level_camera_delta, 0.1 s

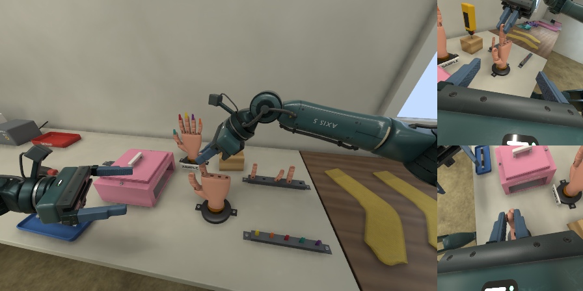R -46 259 356, -70 71 12, 17 0 99, 16. L -212 275 260, 92 22 32, 32 0 -95, 110. Base. Camera 474, 0 53 85, 100 0 0

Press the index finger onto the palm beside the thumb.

R500517500500500500484 L500500500
